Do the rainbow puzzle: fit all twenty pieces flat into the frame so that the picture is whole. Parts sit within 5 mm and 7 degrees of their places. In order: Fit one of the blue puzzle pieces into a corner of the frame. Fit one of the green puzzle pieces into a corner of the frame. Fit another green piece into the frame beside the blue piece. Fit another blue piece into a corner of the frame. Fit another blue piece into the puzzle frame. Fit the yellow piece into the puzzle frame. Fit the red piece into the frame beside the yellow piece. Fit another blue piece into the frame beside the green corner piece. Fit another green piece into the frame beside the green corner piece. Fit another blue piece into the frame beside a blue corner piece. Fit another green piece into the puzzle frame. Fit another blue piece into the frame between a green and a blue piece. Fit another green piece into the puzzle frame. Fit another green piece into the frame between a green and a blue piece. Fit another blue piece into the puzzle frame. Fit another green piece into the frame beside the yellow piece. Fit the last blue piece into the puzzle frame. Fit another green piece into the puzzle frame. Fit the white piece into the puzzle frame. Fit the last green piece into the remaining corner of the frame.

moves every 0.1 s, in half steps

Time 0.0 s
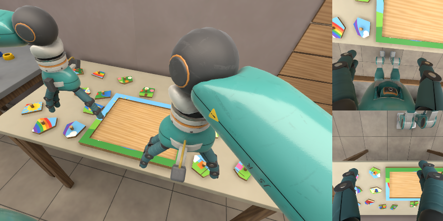C544 R511577287500600501402500520126t500425646i512574647m488574647e546539224 L437587333500600501598500481126t500575645i512426647m488426647e363542332

Rt500501500i500499500m500499500 Lt500499500i500501500m500501500
R502506500500498500500t500509500i500491500m500491500 L500504506500504500500t500491500i500509500m500509500
R504514500500494500500t500512500i500488500m500488500 L501508514500508500500t500488500i500512500m500512500
R512530501500486500500t500511500i500489500m500489500 L504518528500516500500t500489500i500511500m500511500
R522544507500480500500t500508499i500490499m500490499 L505530544500528500500t500492500i500511500m500511500
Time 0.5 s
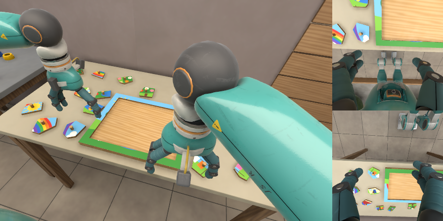C544 R513582287500600501401500513106t500438646i512561647m488561647e548542225 L438590338500600501596500472106t500563646i512439647m488439647e363544333

R537560514500474500500t500506500i500489500m500489500 L506542564500540500500t500493500i500511500m500511500
R551570523500466500500t500506500i500489500m500489500 L509550580500548500500t500494500i500511500m500511500
R566578530500460500500t500506500i500488500m500488500 L509556588500554500500t500494500i500511500m500511500
R578582535500456498500t500507500i500489500m500489500 L508560592500558500500t500494500i500511500m500511500e523544519
R587582543500452498500t500508500i500489500m500489500 L510562594502560500500t500493500i500511500m500511500
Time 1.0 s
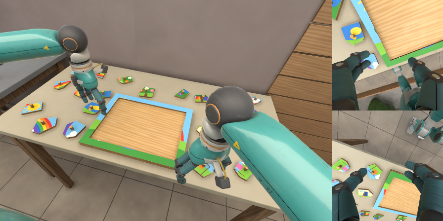C544 R530602295500600500403500478079t500447646i512544647m488544647e554551225 L440605360500600499572500431080t500553646i512456647m488456647e368556338

R593582548500448500500t500508500i500488500m500488500 L510562598502560500500t500492500i500511500m500511500
R595578554500446500500t500509500i500488500m500488500 L510560594502558498500t500491500i500512500m500512500
R596568560502444500500t500509500i500488500m500488500 L509556586502556498500t500491500i500512500m500512500
R592556563502442498500t500509500i500488500m500488500 L508546574502548500500t500491500i500512500m500512500
R588542567502444498500t500511500i500494500m500494500 L508536560500538500500t500490500i500506500m500506500
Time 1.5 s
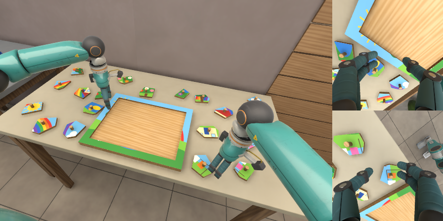C544 R555620310500600500427500432049t500460646i512527647m488527647e559559234 L442619383500600500531500405050t500540646i512472647m488472647e379567341

R582524567500444498500t500512500i500495500m500495500 L505526542502526500500t500489500i500506500m500506500
R576510568500446498500t500512500 L504518526502516500500t500488500
R566500568502448498500t500501499i500497499m500497499 L501508514502510500500t500498499i500503499m500503499
R560498566502450500500t500500499 Lt500499499i500502499m500502499
R554498559500456500500t500502500i500499500m500499500 Lt500498500
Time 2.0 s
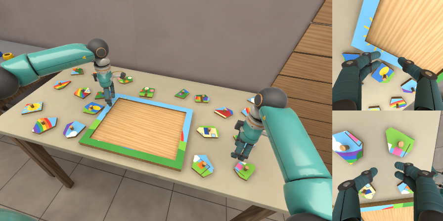C544 R574622328499600500467500406036t500469645i512523646m488523646e562576254 L443622388500600500519500402036t500531645i512477646m488477646e385571341

R545500555500460498500t500504500 Lt500496500i500501500m500501500
R539500548502466498500
R532498540502472500500
R524498529500478500500t500501500 Lt500498499
R513500519500486498500t500501500 Lt500498500
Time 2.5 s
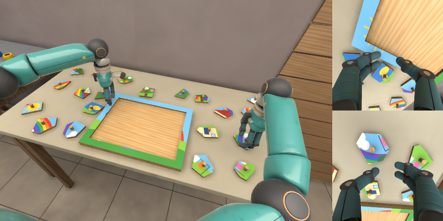C544 R583622338499600500494500400032t500473645i512523647m488523647e558581270 L443622388500600500520500402031t500526645i512478646m488478646e385571341

R507500510500492498500t500503500 Lt500497500i500499500m500499500
Rt500502500 Lt500499500i500500501m500500501
Lt500499500i500499500m500499500
R502500500
hold
hold
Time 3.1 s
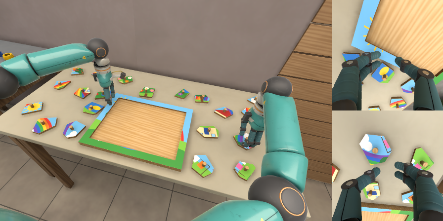C544 R583622339500600500496500400030t500475645i512523647m488523647e557582272 L443622388500600500520500402030t500524645i512477646m488477646e385571341

B500499500
B502496502
B503493504
B505489505
B507485506
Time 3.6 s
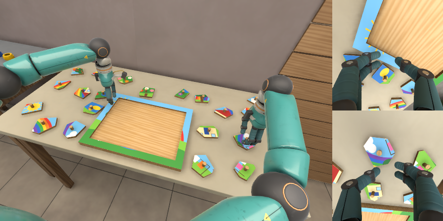C544 R586622341500600500497500400030t500475645i512523647m488523647e560582274 L445622389500600500521500402030t500524645i512477646m488477646e386571341

B508481508
B510478510
B511476512
B512473513
B514471514
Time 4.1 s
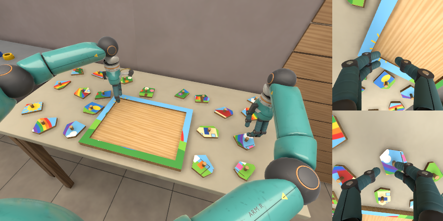C544 R595622352500600500501500400030t500475645i512523647m488523647e571582282 L452622393500600500525500403030t500524645i512477646m488477646e395571343

B515468514
B515466515
B516464516
B517463517
B518462518
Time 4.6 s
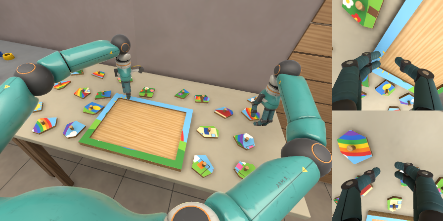C544 R607622367500600500507500400030t500475645i512523647m488523647e587582296 L462622400500600500531500405030t500524645i512477646m488477646e408571346

B518462518
B518462518
B517462518
B517462518
B517463517
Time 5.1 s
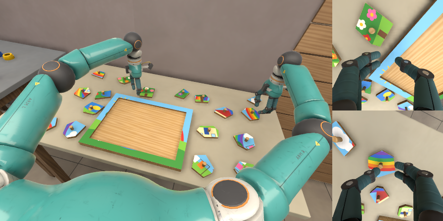C544 R618622383500600500514500401030t500475645i512523647m488523647e604582313 L471622407500600500536500407030t500524645i512477646m488477646e422571351

B517464516
B516465516
B515467515
B514469514
B513472513
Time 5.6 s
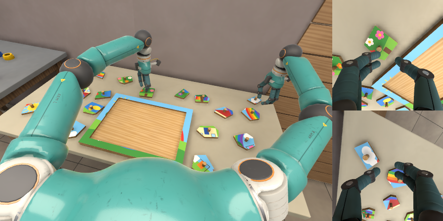C544 R629622401500600500520500402030t500475645i512523647m488523647e618582328 L481622416500600500542500409030t500524645i512477646m488477646e434571356

B512475512
B510478510
B508481509
B507484508
B506487506
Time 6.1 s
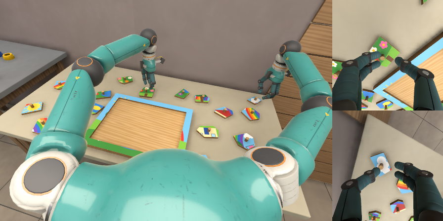C544 R634622411500600500523500403030t500475645i512523647m488523647e626582339 L485622420500600500546500411030t500524645i512477646m488477646e442571359

B504491504
B502495502
hold
hold
hold
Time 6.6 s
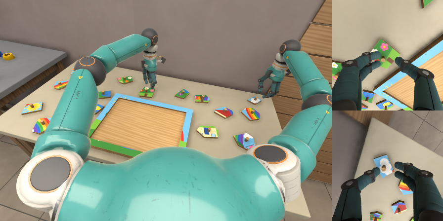C544 R635622413500600500524500403030t500475645i512523647m488523647e628582341 L486622421500600500546500411030t500524645i512477646m488477646e443571360

hold
R485512509t500501500i500498500m500498500
R471522518t500505500i500495500m500495500
R477534515i500495500m500495500
R488540507t500505500i500495500m500495500
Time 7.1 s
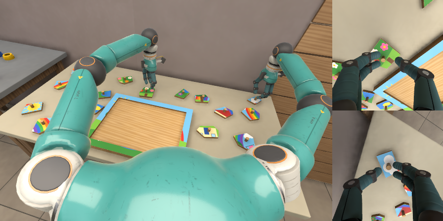C544 R631627416500600500524500403022t500480645i512518647m488518647e627584343 L486622421500600500546500411030t500524645i512477646m488477646e443571360

R496536500t500505500i500495500m500495500
R500524500t500505500i500495500m500495500
R500512500t500505500i500495500m500495500
Rt500505500i500495500m500495500
Rt500505500i500495500m500495500
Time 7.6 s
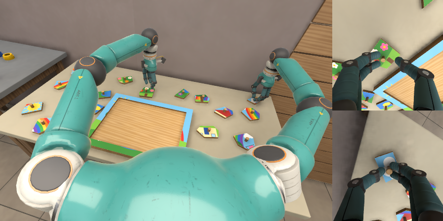C544 R630632415500600500524500403007t500487645i512512647m488512647e627586342 L486622421500600500546500411030t500524645i512477646m488477646e443571360

Rt500505500i500494500m500495500
Rt500505500i500494500m500494500
Rt500501500i500499500m500497500
R500498500t500501499i500499499m500499499
R500490502
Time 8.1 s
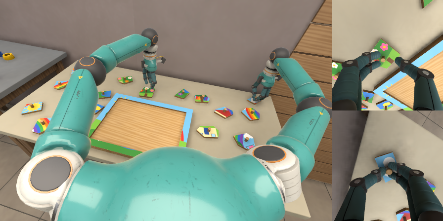C544 R630632415500600500524500403003t500489646i512509647m488508647e627586342 L486622421500600500546500411030t500524645i512477646m488477646e443571360

R500478500
R496466498
R490458497500502500500
R473460492500506500500
R453466485500510500500
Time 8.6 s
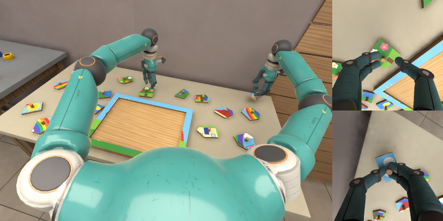C544 R626622414500600500521500402003t500489645i512509647m488508647e627583343 L486622421500600500546500411030t500524645i512477646m488477646e443571360

R430476476500514500500
R412486469500518500500
R398494464500522500500
R389498461500524502500
R387500461500524502500e496496504
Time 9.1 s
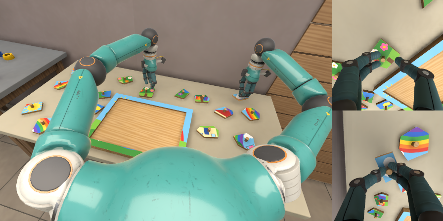C544 R600620406501600501502501400003t500489645i512509647m488508647e629583340 L486622421500600500546500411030t500524645i512477646m488477646e443571360

R387500461500524502500e491490511
R386498463498524502500e481496521
R386500463498524502500e474496530
R386500463500524502500e470494532
R387500461500524500500e460498538
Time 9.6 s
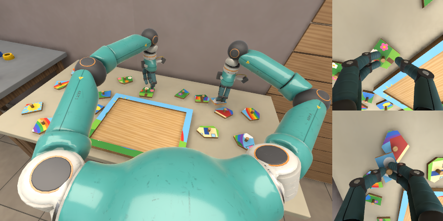C544 R569620396500600500480500402003t500489645i512509647m488508647e623581346 L486622421499600500546500411030t500524645i512477646m488477646e443571360

R387498461500524500500e454490541
R388500463500526502500e447490543
R388500463498526502500e439492546
R390498463500524502500e431482544
R398500464500522500500e430486540
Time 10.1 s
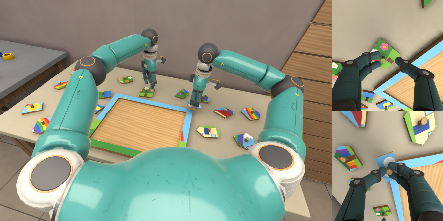C544 R541620387500600500461500408003t500489645i512509647m488508647e608578358 L486622421499600500546500411030t500524645i512477646m488477646e443571360

R410502467500520500500e436494534
R428508474500516502500
R449512483500510502500
R469520490500506500500
R484524495
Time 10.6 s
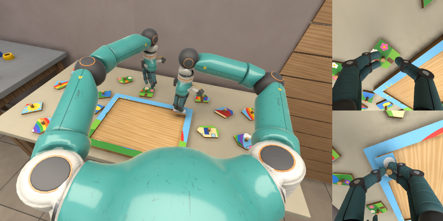C544 R524623381501600500449501414003t500489645i512509647m488508647e595578365 L486622421500600500546500411030t500524645i512477646m488477646e443571360

R494516498498502502500
hold
hold
hold
R498506502500498500500 L480510499t500496500i500504500m500504500
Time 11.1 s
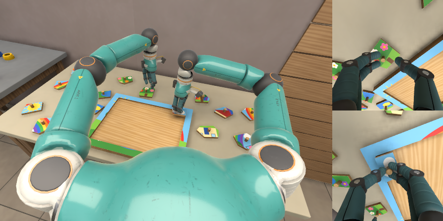C544 R523624381500600500449499414003t500489645i512509647m488508647e594579365 L486622421500600500546500411030t500524645i512477646m488477646e443571360

R498510502 L464524498
R498514502 L470536500t500496500i500504500m500504500
R500514502 L486538501t500496500i500504500m500504500
R500512500 L496534500t500496500i500504500m500504500
R500510500 L500524500t500496500i500504500m500504500
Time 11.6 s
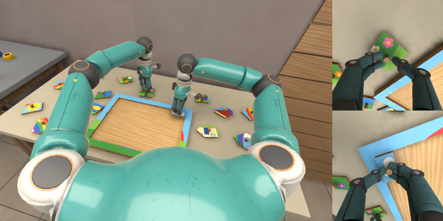C544 R523628381500600500449500414003t500489645i512509647m488508647e594581365 L481631421500600500546500411017t500518645i512483646m488483646e437575360

R502508500 L500514500t500496500i500504500m500504500
R504506502 Lt500496500i500504500m500504500
R502504502 Lt500496500i500504500m500504500
R500504502 Lt500496500i500504500m500504500
Lt500496500i500504500m500504500
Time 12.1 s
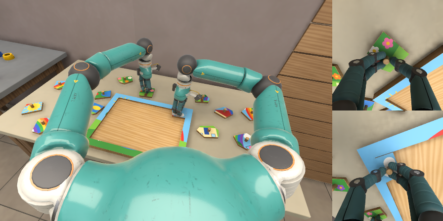C544 R523629381500600500449500414003t500489645i512509647m488508647e595582365 L481632421500600500546500411006t500512645i512489646m488489646e437576360

Lt500496500i500504500m500504500
Lt500501500i500505500m500505500
Lt500501500i500505500m500505500
L500498500t500499500i500501500m500501500
R502500500t500498500i500502500m500503500 L500488500t500497499i500500499m500500499
Rt500491500i500509500m500510500 L500478498
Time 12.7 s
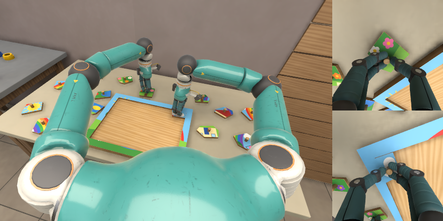C544 R523629381500600500449500414003t500489645i512509647m488509647e595582365 L481631421500600500546500411003t500512646i512492647m488492647e437575360

R502500500t500488500i500513500m500514500 L500466496500496498500t500497499
Rt500489500i500512500m500512500 L498460494500492500500
R500496500t500494500 L491460487500482500500
R500490500 L488466475500470500500
R502478500 L480476461498454500500
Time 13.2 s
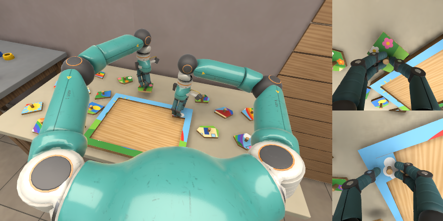C544 R524628381500600500449500414030t500476645i512523647m488523647e595582365 L479622418500600501558500418003t500511646i512491647m488491647e433570358

R506472500500496500500 L475486451498440500500
R520470501500486500500 L471494446500430500500
R538472504500474500500 L470498442500426500500
R564480506500458500500 L470500438498424500500
R585490507500442500500 L470500438498424500500e442482467
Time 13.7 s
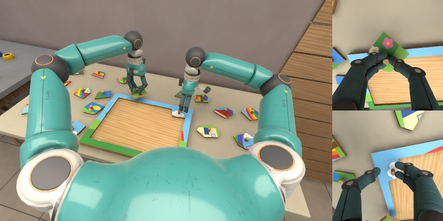C544 R532621382499600500467500406030t500476645i512523647m488523647e602579362 L471620403500600500595500468003t500511646i512491647m488491647e416567352

R597496510500432500500 L468500440498422500500
R603500510500428498500 L468498440498422500500
R607502510500426498500 L468498440500424500500
R607502510500426500500 L470500440500424500500
R607500510500426500500e566486432 L470500440498422500500
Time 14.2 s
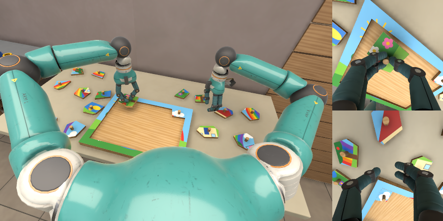C544 R560621384499600500532500405030t500476645i512523647m488523647e622578347 L463620387500600501592500538003t500511646i512491647m488491647e402563342

R607500512500424498500e556482434 L468500440498422500500
R607502512500424500500e548482435 L468498440498424500500
R607502510498426500500e544480433 L468498440498424500500
R607502510500426500500 L470500440498424500500
R607502510500426498500 L468500440498422500500e463488450
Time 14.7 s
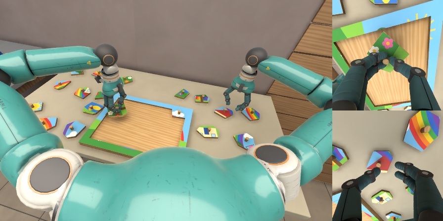C544 R589621387499600500585501447030t500476645i512523647m488523647e635573329 L454620370500600500545500589003t500511646i512491647m488491647e390560330

R601502510500428498500 L468500440500422500500e465490448
R591502509500434500500 L470498440500424500500e469492448
R575502508500446500500 L473500444498430500500
R558500506500458500500 L475502451498438500500
R538502504500472500500 L480508463498452500500
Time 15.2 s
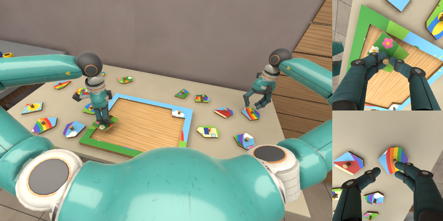C544 R612621388499600500600501498030t500476645i512523647m488523647e639569320 L446620355500600500480500598003t500511646i512491647m488491647e381559316

R522504503500484498500 L486514473498464500500
R510504501500492498500 L491520485498478500500
L496522492500490500500
L498516496500496500500
hold
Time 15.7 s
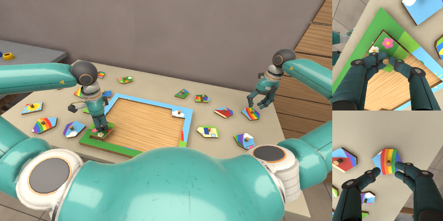C544 R615622389500600500600500506030t500476645i512523647m488523647e639569319 L444624351500600500462500592003t500511645i512491647m488491647e379561313

hold
hold
R500514500t500505500i500494500m500495500 L498506500498500500500
R500526502 L498512498496500500500
R498534502t500505500i500494500m500495500 L498514498
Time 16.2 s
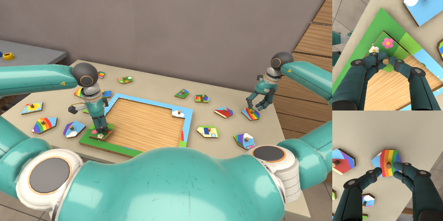C544 R615626389500600500600500506022t500480645i512519647m488519647e639570319 L444626350500600498461502592003t500511645i512491647m488491647e379561313

R498536500t500505500i500494500m500495500 L500514500
R500532500t500505500i500494500m500495500 L500512500
R500522500t500505500i500494500m500495500 L500510498
R500512500t500505500i500494500m500495500 L498508498
Rt500505500i500494500m500495500 L496506498
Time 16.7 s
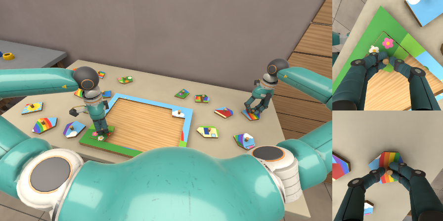C544 R615632389500600499600500506007t500487645i512511647m488513647e639571320 L443629350500600498462502592003t500511645i512491647m488491647e379562313

R500500500t500505500i500494500m500495500 L498504498
Rt500505500i500494499m500495500
Rt500501499i500498499m500499499 L500502500
hold
Ri500500499
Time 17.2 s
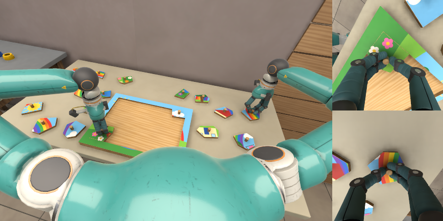C544 R615632389500600500600500506002t500489645i512507647m488510646e639571320 L443630350500600498462502592002t500511645i512491646m488491646e379562313

hold
R500498500
R500488500 L498502498t500502500i500497500m500497500
R500476500 Lt500509500i500491500m500491500
R496466500500504500500 Lt500513500i500487500m500487500
R488460499500508500500 L500500498t500513500i500489500m500489500
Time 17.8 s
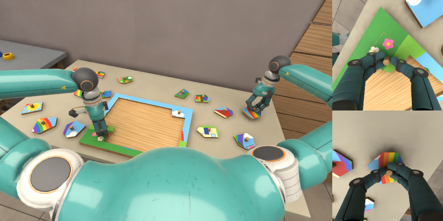C544 R615627389500600500600500505003t500489645i512507646m488511646e639570319 L443630350500600498462502592015t500516645i512484646m488484646e378562313

R470460498500516500500t500501500 L500496500t500511500i500493500
R452466497500528500500 L500490502t500508500
R430478494500542500500 L498480502t500502500
R409486491500554500500 L494472502500504500500t500498500
R395494490500562500500e479510545 L478470507500514500500
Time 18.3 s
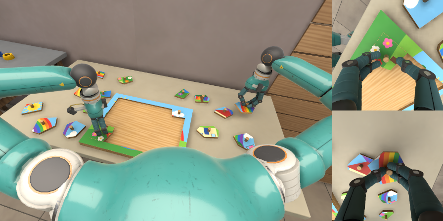C544 R599620388500600500597500474003t500489645i512507646m488511646e637572325 L442626350500600498463502593032t500526645i512477646m488477647e378561312

R389498491502568500500e471516556 L461472514500524500500
R385498489500570500500e464516562 L437480522502538500500
R385500489500572500500e456520569 L418490529502550500500
R383500489500572500500e446520569 L404496536500560500500
R383500491500572502500e438516572 L396500538500566500500
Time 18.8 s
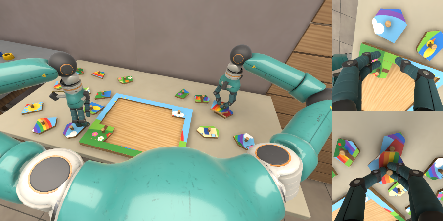C544 R568620385500600500562500422003t500489645i512507646m488511646e626576343 L424621357500600499500501600030t500524645i512477646m488477647e374562301

R385500491500570500500e430512570 L392502539502568500500
R385500489500570500500e424510567 L392502539502568500500
R385500489500572502500e418504561 L394500538502568500500
R385500491500572502500 L394502538502568500500
R385500489502570500500 L394500538502570500500
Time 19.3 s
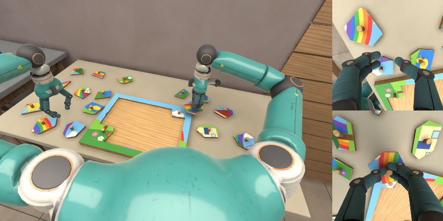C544 R537620383500600500501500400003t500489645i512507646m488511646e605578360 L395621367501600499558500581030t500524645i512477646m488477647e372564296

R387500489500570500500 L394500540502570500500
R395500490500566502500 L394500540502568502500
R407504492500558502500 L394502538502568502500
R427510492500544500500 L400502536502564502500
R448514495502532500500 L410502533502558502500e513502543
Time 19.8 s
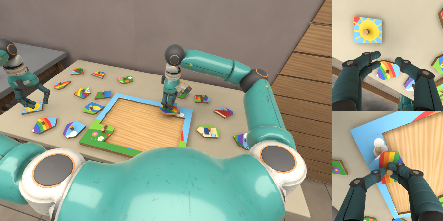C544 R510621381501600499449500414003t500489645i512507646m488511646e581578369 L367622378501600500595499532030t500524645i512477646m488477647e374566303

R470520498502520502500 L426500529502550502500e515498541
R484522499500510502500 L443498523502540502500e512504537
R494514498 L461504514500526502500
L477508509500514500500
R500500500500500500500 L490506505
